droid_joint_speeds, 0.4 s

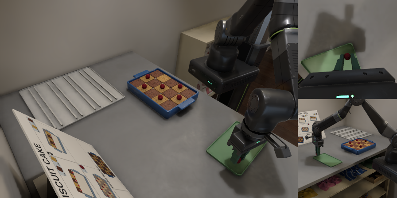R joints -56 55 68 0 57 -31, 447 466 894, 0 0 -100, 100 -4 0, 21. Torso joints 487. Base. Camera 885 628 1419, -40 -66 -64, -87 49 4

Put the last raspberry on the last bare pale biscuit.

[0.23, -0.45, 0.65, 0.00, -0.20, -0.24, 0.81, 0.000, 0.000, 0.000, 0.000]
